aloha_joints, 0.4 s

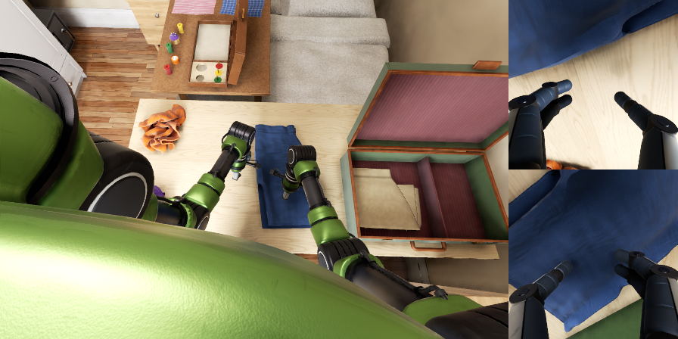R joints -32 9 68 14 -101 31, 415 5 77, 21 -1 -98, 98 1 21, 58, tips 0 -38 146, 12 37 147, -12 37 147. L joints -2 -1 81 1 -108 2, 415 215 78, 20 0 -98, -98 0 -20, 59, tips 0 39 145, 12 -37 147, -12 -37 147. Torso joints 845. Base. Head 22 69. Camera 82 33 1025, 33 13 -93, 37 -93 1
[-0.034, -0.023, 1.410, 0.014, -1.879, 0.038, 0.46, 0.000, 0.039, 0.145, 0.012, -0.037, 0.147, -0.012, -0.037, 0.147, -0.554, 0.154, 1.195, 0.251, -1.768, 0.548, 0.46, 0.000, -0.038, 0.146, 0.012, 0.037, 0.147, -0.012, 0.037, 0.147, 0.845, 0.000, 0.000, 0.000, 0.383, 1.201]

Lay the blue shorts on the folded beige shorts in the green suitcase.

[-0.036, -0.019, 1.405, 0.015, -1.879, 0.040, 0.47, 0.000, 0.038, 0.145, 0.012, -0.037, 0.147, -0.012, -0.037, 0.147, -0.551, 0.154, 1.194, 0.251, -1.769, 0.545, 0.47, 0.000, -0.038, 0.146, 0.012, 0.037, 0.147, -0.012, 0.037, 0.147, 0.845, 0.023, -0.086, 0.126, 0.381, 1.201]
